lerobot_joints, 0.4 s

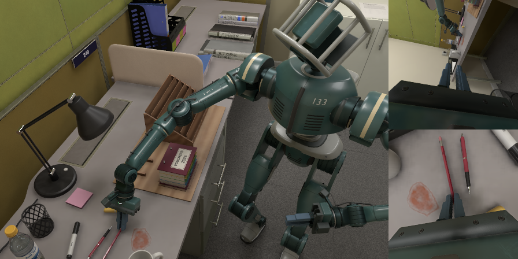R joints 74 30 -93 32 100 -48 -19, 691 -346 19, 41 13 -90, 30 -95 0, 6. L joints 49 75 -99 127 -100 -28 61, 377 139 130, 64 -77 -8, -5 7 -100, 13. Torso joints 349. Base. Camera 1007 264 1047, -58 -47 -67, -62 78 -2
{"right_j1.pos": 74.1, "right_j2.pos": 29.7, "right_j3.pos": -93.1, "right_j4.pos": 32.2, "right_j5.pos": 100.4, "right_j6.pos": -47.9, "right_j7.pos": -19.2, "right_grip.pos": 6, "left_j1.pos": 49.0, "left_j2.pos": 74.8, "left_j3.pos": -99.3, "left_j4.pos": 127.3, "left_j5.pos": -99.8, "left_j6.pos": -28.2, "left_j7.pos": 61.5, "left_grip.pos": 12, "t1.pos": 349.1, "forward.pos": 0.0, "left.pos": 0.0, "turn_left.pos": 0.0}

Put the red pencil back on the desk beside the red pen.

{"right_j1.pos": 73.4, "right_j2.pos": 28.9, "right_j3.pos": -92.7, "right_j4.pos": 30.8, "right_j5.pos": 100.4, "right_j6.pos": -47.5, "right_j7.pos": -19.4, "right_grip.pos": 5, "left_j1.pos": 49.0, "left_j2.pos": 74.7, "left_j3.pos": -99.3, "left_j4.pos": 127.3, "left_j5.pos": -99.8, "left_j6.pos": -28.2, "left_j7.pos": 61.4, "left_grip.pos": 12, "t1.pos": 349.1, "forward.pos": -0.2, "left.pos": -0.1, "turn_left.pos": 0.0}
